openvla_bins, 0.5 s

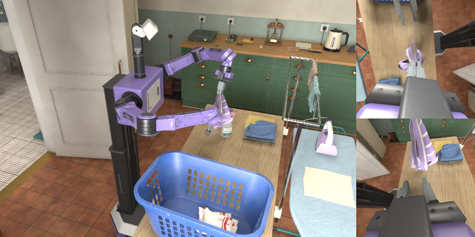R 193 -4 1660, 14 6 99, 99 8 -14, 35. L 244 -154 1737, -20 94 26, -81 -31 51, 3. Base. Camera 2032, -1 -85 -53

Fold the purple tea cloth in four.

139 118 164 131 139 134 87 128 128 128 128 128 128 16 128 128 128
